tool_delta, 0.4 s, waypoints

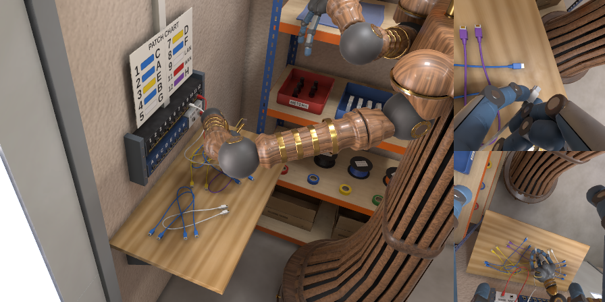R 384 662 1340, 13 97 -21, -71 -5 -70, 195, tips 0 -110 179, 109 0 179, 0 109 179, -109 0 179. L 124 1134 1202, 45 88 12, 88 -46 5, 0, tips 0 -21 146, 13 0 180, 0 24 105, -13 0 180. Base. Camera 1254, 3 66 75, 100 -5 0

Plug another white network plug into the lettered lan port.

R500500500t500500500i500500500m500500500r500500500 L499497480492518471500t500495494i485500491m500501506r515500492 B500500500
